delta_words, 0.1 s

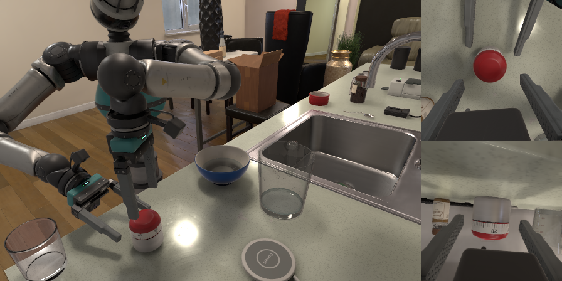R -183 396 430, 84 33 -42, 45 0 89, 80. L -141 320 412, -1 100 1, 19 -1 98, 80. Camera 437, -2 45 89, 100 4 0

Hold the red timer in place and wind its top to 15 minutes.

R right 20 down 11 near 11 tipaway 0 L right 0
